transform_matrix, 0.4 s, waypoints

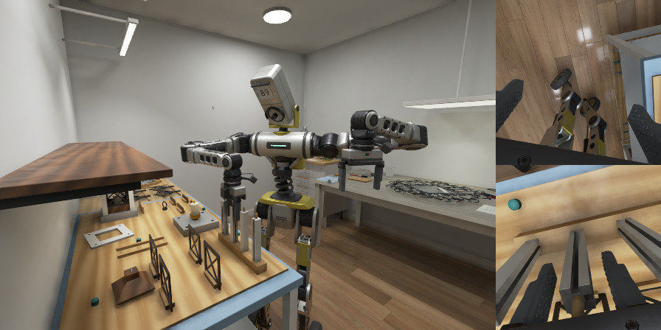R 411 -74 151, 0 0 -100, 50 87 0, 48. L 328 350 291, 0 0 -100, 56 -83 0, 110. Base. Camera 1116 346 486, -88 -44 -17, -45 89 -1
right matrix: -0.867 0.498 -0.001 0.411 0.498 0.867 0.005 -0.074 0.003 0.004 -1.000 0.151; gripper: 0.048
left matrix: 0.825 0.565 -0.003 0.328 0.565 -0.825 0.002 0.350 -0.001 -0.003 -1.000 0.291; gripper: 0.110
base: 0.000 0.000 0.000

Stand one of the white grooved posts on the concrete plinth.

right matrix: -0.867 0.498 -0.001 0.411 0.498 0.867 0.005 -0.074 0.003 0.004 -1.000 0.149; gripper: 0.008
left matrix: 0.827 0.562 -0.001 0.328 0.562 -0.827 0.004 0.350 0.002 -0.003 -1.000 0.292
